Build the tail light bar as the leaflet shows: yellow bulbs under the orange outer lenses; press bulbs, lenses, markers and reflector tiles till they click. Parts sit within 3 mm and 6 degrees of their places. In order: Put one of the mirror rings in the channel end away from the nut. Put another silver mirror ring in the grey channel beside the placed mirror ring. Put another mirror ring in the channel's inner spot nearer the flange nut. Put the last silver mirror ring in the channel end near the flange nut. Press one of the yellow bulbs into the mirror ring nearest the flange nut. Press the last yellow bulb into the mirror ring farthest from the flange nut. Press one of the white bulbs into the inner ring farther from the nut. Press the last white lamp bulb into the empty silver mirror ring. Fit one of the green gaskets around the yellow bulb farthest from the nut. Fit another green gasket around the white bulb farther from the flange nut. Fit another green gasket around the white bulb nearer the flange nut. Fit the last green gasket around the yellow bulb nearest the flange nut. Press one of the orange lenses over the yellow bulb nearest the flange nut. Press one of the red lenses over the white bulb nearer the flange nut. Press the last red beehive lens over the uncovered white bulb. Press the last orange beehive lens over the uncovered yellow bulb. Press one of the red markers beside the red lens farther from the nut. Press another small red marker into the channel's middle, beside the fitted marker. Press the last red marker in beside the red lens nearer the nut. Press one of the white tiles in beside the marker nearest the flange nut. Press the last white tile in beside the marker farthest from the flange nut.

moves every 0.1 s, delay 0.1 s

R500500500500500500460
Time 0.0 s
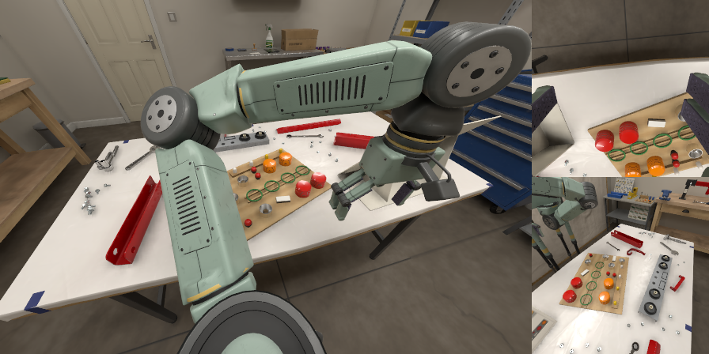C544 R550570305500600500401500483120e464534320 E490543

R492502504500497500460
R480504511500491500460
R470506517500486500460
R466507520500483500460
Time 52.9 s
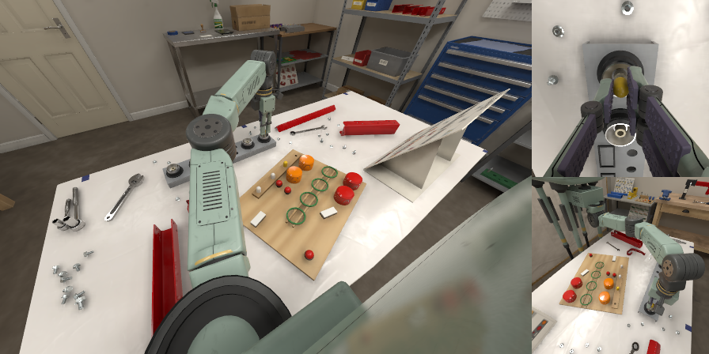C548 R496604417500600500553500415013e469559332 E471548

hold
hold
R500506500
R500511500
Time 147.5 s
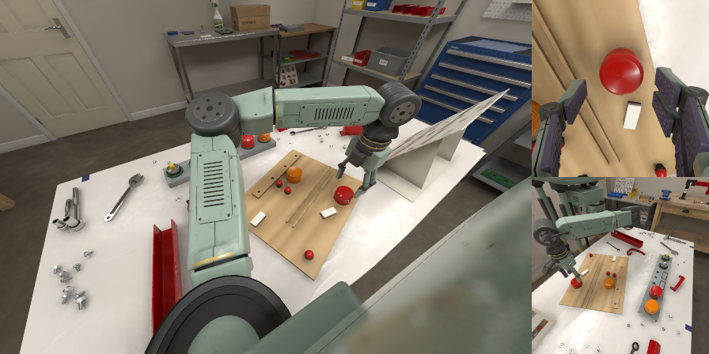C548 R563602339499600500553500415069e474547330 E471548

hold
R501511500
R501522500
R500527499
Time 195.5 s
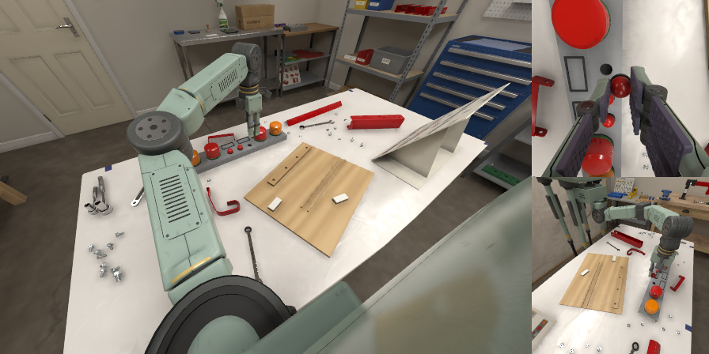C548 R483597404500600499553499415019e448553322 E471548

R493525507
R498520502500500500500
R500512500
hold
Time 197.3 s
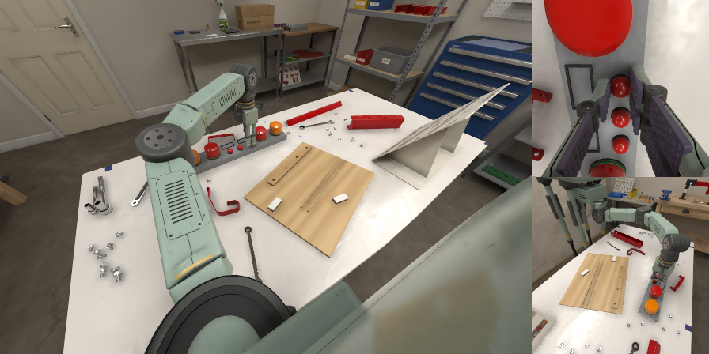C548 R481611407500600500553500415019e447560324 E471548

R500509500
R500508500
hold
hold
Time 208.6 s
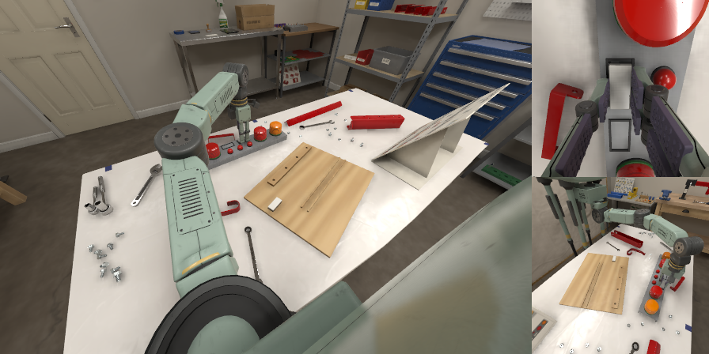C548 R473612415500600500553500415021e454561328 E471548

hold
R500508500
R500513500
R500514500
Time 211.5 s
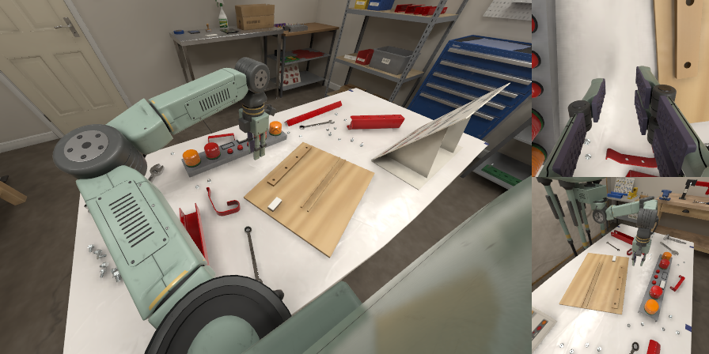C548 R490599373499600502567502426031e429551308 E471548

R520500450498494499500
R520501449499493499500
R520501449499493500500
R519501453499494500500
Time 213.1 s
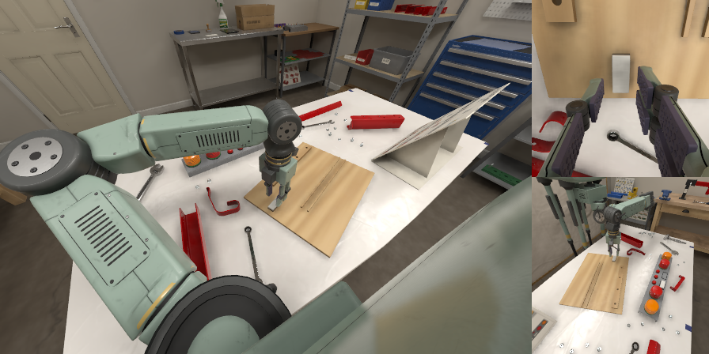C548 R506609332500600500578500438034e422547298 E471548

R500519500
R500514499
R500507500
hold
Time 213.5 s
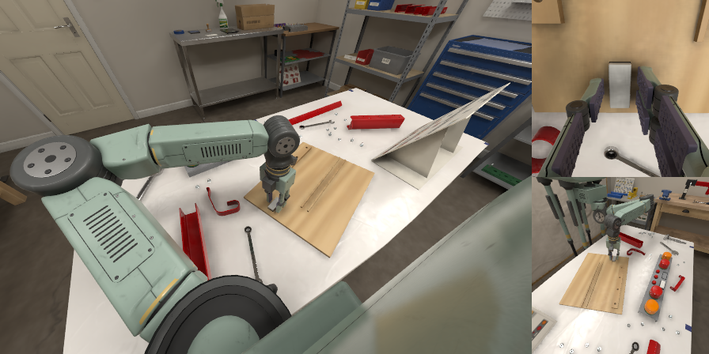C548 R506617332500600500578500438034e422550300 E471548

hold
hold
R499500500500500500466
hold
hold
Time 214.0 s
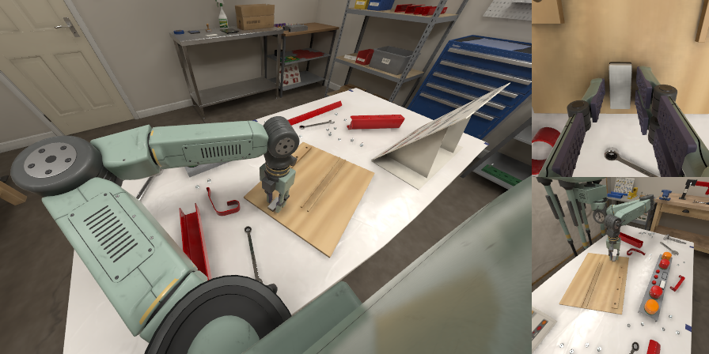C548 R506617332500600500578500438029e422551300 E471548

hold
hold
hold
hold
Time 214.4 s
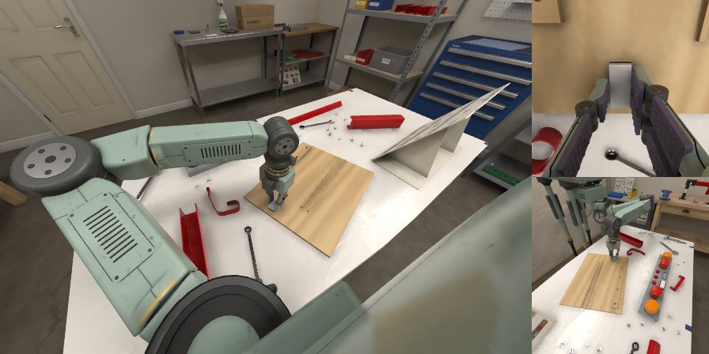C548 R506617332500600500578500438021e422551300 E471548

hold
R500494500
R500483500
R498471503500501500500
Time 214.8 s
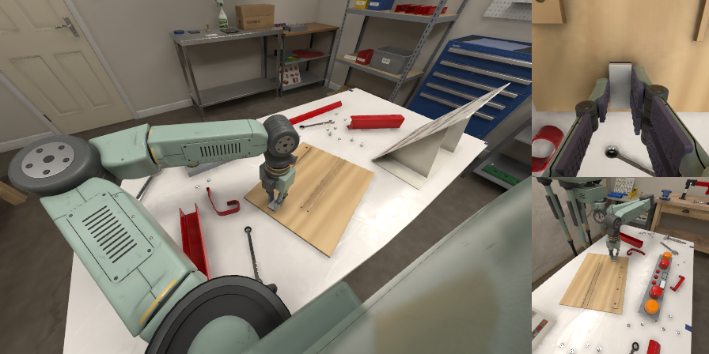C548 R506614332500600500578500438021e422550299 E471548

R495461508500502500500
R488464518499503500500
R480477530499504500500
R474489539500505500500
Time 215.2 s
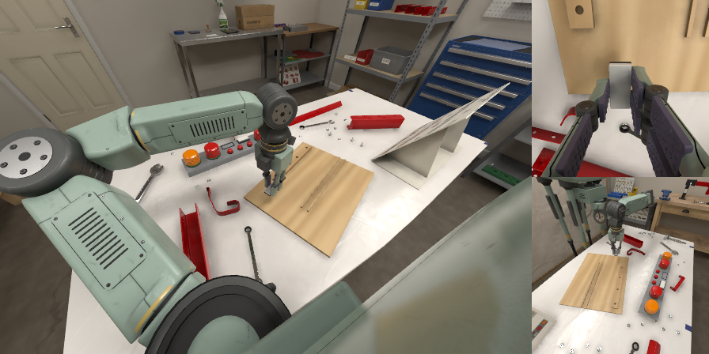C548 R502600338500600500576500435021e422545297 E471548

R472497542500505500500
R471500544501506501500
R471501544501506501500
R471501543501506501500
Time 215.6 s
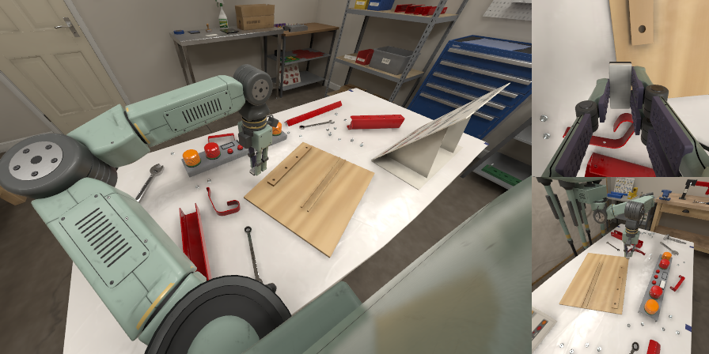C548 R490598356500600499570499429021e422548298 E471548

R470501545501506500500
R471501543501506500500
R471500544501506501500
R472501543501506501500
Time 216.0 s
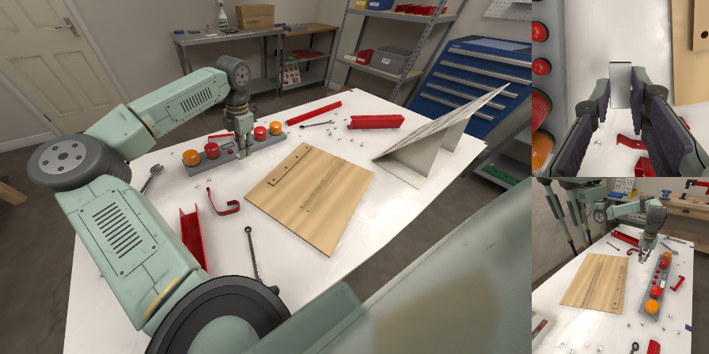C548 R477598375501600499563499423021e424552302 E471548

R472501544501506501500
R471502545501505501500
R472502544501505501500
R475506538501504501500
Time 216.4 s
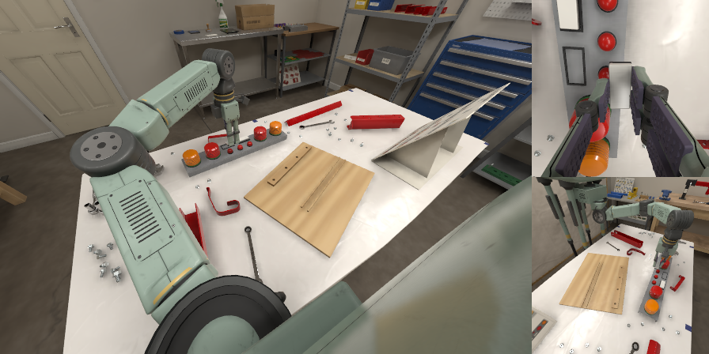C548 R464598394501600499557499418021e431554311 E471548

R481514529502503501500
R488520519502502501500
R495522508
R499517502
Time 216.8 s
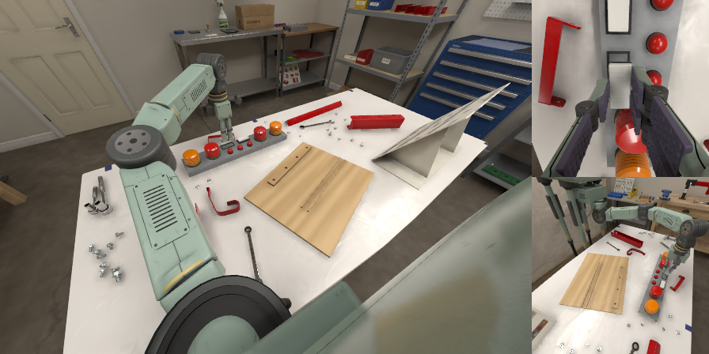C548 R457604405500600500553500416021e439557318 E471548

R500507500
hold
R501500500
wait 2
R500504500
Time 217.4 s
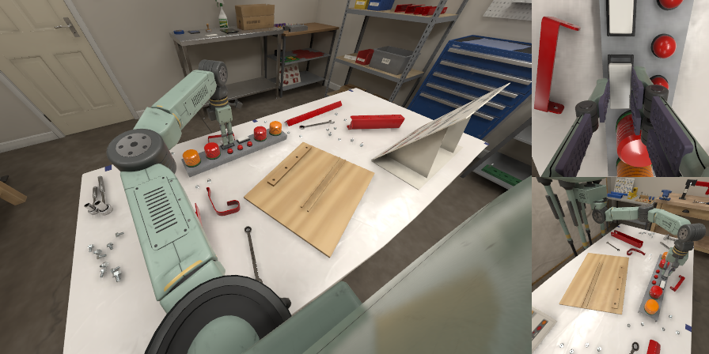C548 R457608405500600500554500416021e438559318 E471548

R500508500
R500508500
R500506500
R500505500
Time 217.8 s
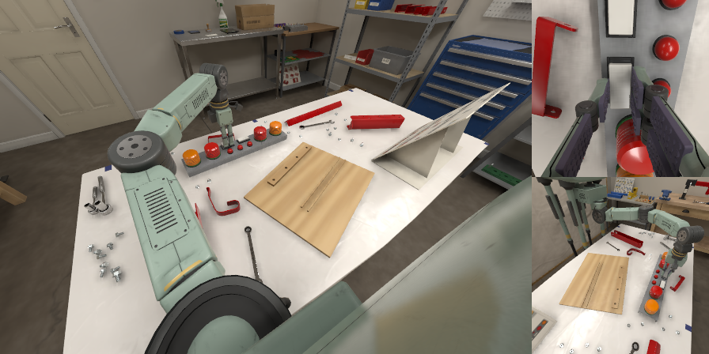C548 R457610405500600500554500416021e437560318 E471548

R500506500
hold
R500504500
hold
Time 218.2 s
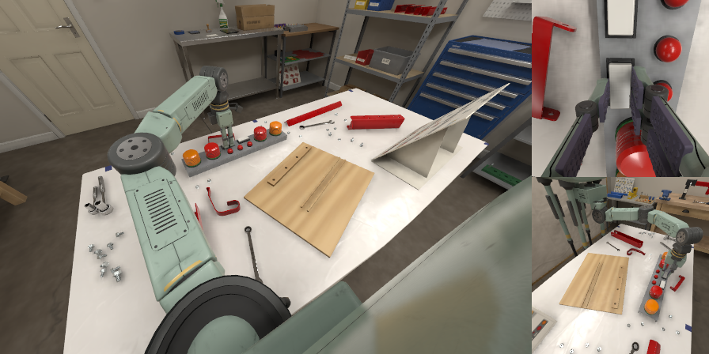C548 R457611405500600501554500416021e437561318 E471548

hold
R500502501
R499501501
R499501500
hold
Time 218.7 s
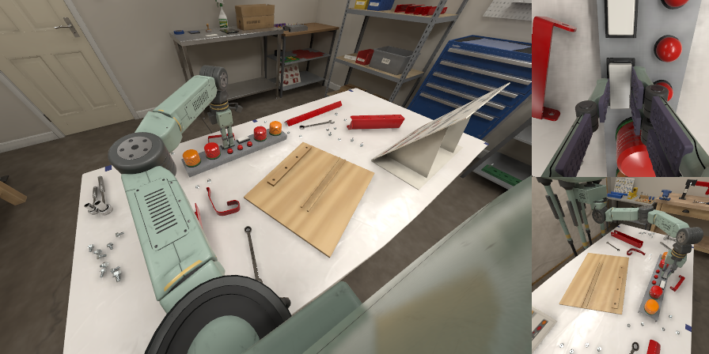C548 R457611405500600500553500415021e437561318 E471548

R500501499
R501500500
hold
R501500501
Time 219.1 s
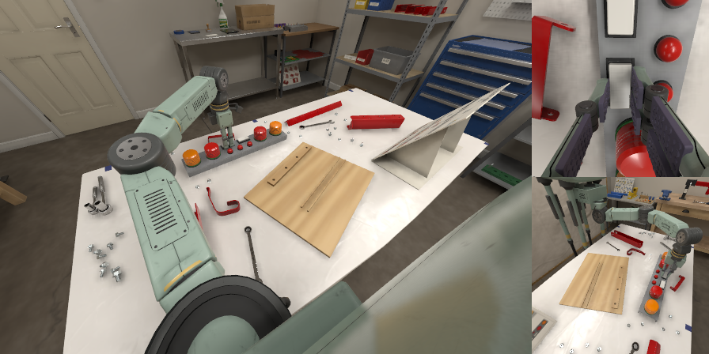C548 R457612405500600500554500416021e437561317 E471548

R500501501
R500502500
hold
R500502500
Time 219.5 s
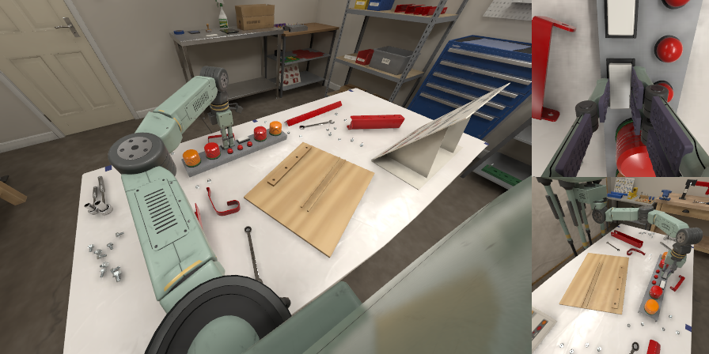C548 R457612405500600500554501416021e437561318 E471548

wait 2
R500508500
R500513500
R500514500
hold
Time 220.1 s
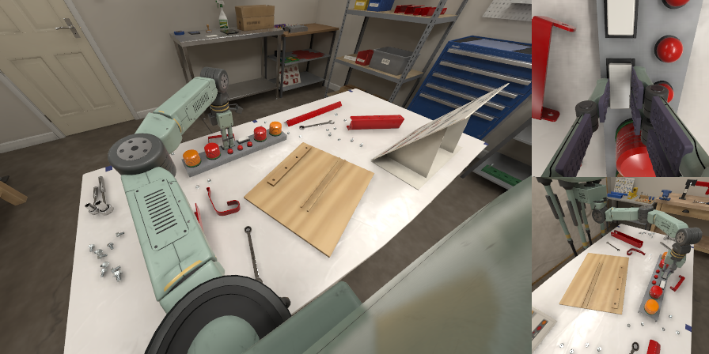C548 R457612406500600501554501416021e437562318 E471548

hold
R500512500
R500505500
R500499500
R500497500
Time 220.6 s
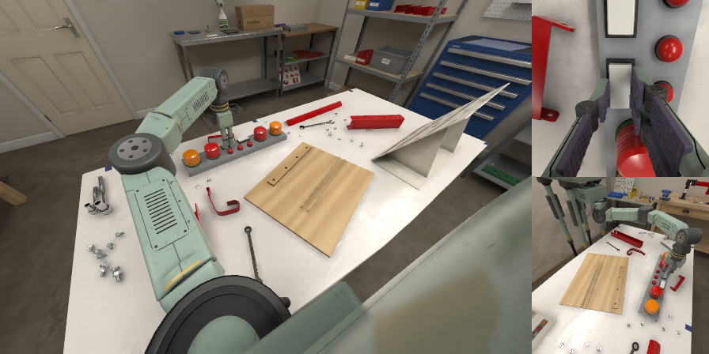C548 R457612405500600500554500416021e437561318 E471548

hold
hold
R500497500500500500510
hold
hold
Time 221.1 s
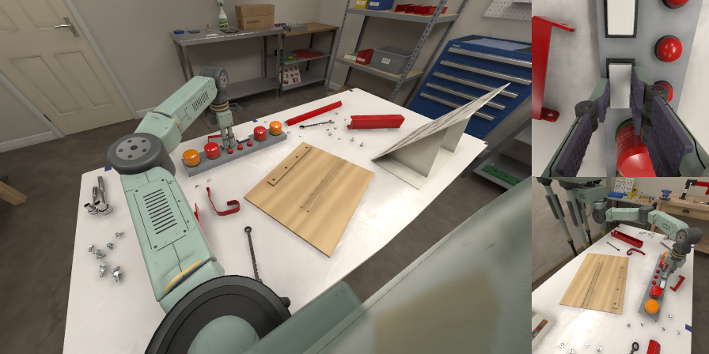C548 R457611405500600501554501416024e437561317 E471548

hold
R500495500
R500484500
R501470500
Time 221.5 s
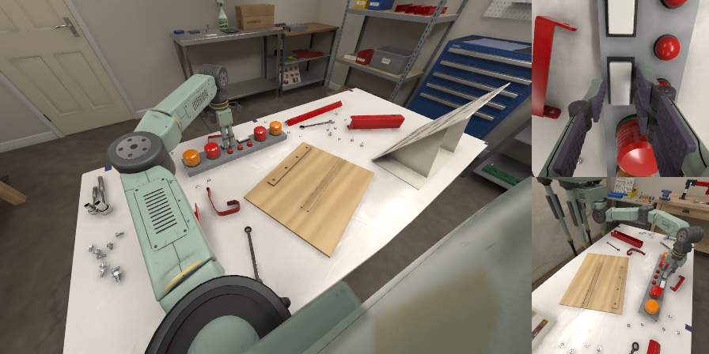C548 R457609405500600500554500416031e437560317 E471548

R501460499
R503456492
R506456482
R509460472
